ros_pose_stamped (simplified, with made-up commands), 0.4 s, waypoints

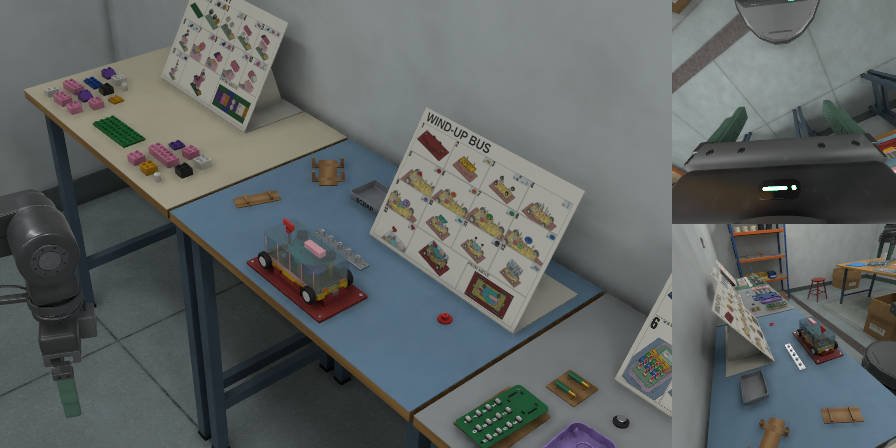R 387 9 1075, 0 0 -100, 0 100 0, 110. Base. Camera 524 -989 1980, 19 80 -57, 97 -23 0
pose: {position: {x: 0.3872, y: 0.0086, z: 1.0754}, orientation: {x: 0.000, y: 1.000, z: 0.001, w: 0.001}}
gripper: {position: 0.1100}
base: {forward: 0.0000, left: 0.0000, turn_left: 0.000}

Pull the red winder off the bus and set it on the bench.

pose: {position: {x: 0.3875, y: 0.0093, z: 1.0751}, orientation: {x: 0.000, y: 1.000, z: 0.000, w: 0.000}}
base: {forward: 0.0396, left: 0.0352, turn_left: 0.000}
